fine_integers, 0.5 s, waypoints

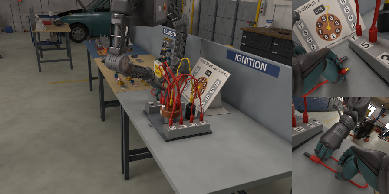R -95 -142 845, -6 8 -99, 83 55 0, 28, tips 15 25 125, 21 68 126, 4 68 125, -12 69 122. L -107 -36 817, -8 12 -99, 84 55 0, 24, tips 15 -27 124, 21 -67 126, 4 -65 124, -13 -67 121. Base. Camera -459 1467 1500, 27 -88 -39, -95 -30 2
-9534,-14167,84494,-14420,-26859,-686,2845,1485,2491,12456,2121,6829,12570,408,6842,12542,-1237,6880,12161,-10682,-3649,81740,-14309,-26556,-1056,2406,1505,-2693,12449,2060,-6662,12580,400,-6537,12443,-1256,-6716,12131,0,0,0

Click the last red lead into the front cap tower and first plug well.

-9465,-14249,84402,-14419,-26858,-688,2833,1499,2452,12433,2113,6858,12568,411,6827,12536,-1235,6916,12154,-10682,-3649,81340,-14320,-26562,-1101,2563,1514,-2664,12455,2064,-6647,12483,406,-6790,12628,-1260,-6776,12137,10,-3,-6
